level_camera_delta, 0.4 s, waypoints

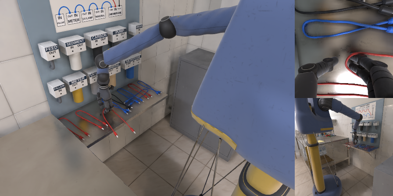R -260 857 1080, -6 100 6, 74 8 -67, 28, tips 0 -26 177, 15 24 178, -15 25 178. Base. Camera 1644, 3 57 82, 100 -4 0

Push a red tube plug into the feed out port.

R501498500500500500511t500498500i500510500m500506499 B500500500
